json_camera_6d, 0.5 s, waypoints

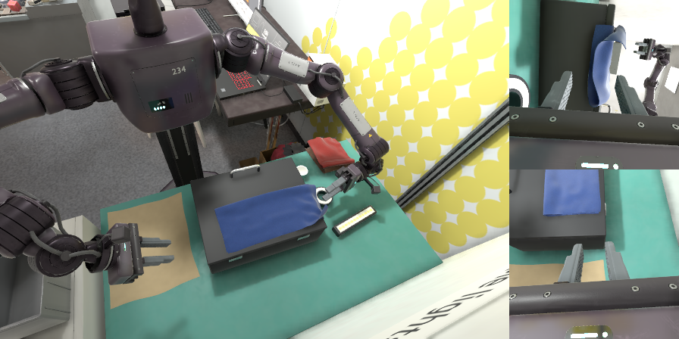R -207 191 580, 62 22 75, 36 77 -52, 28. L 254 84 861, -82 52 -23, -8 -50 -86, 56. Base. Camera 848, 6 -58 -82
{"right": {"position": [-0.207, 0.191, 0.580], "rotation": [0.698, -0.596, -0.397, 0.362, 0.772, -0.523], "gripper": 0.028}, "left": {"position": [0.254, 0.084, 0.861], "rotation": [0.564, 0.692, -0.451, -0.076, -0.500, -0.863], "gripper": 0.056}, "base": [0.000, 0.000, 0.000]}

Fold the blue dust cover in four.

{"right": {"position": [-0.207, 0.191, 0.580], "rotation": [0.698, -0.596, -0.397, 0.362, 0.772, -0.523], "gripper": 0.028}, "left": {"position": [0.224, 0.095, 0.850], "rotation": [0.564, 0.692, -0.451, -0.069, -0.505, -0.860], "gripper": 0.056}, "base": [0.000, 0.000, 0.000]}
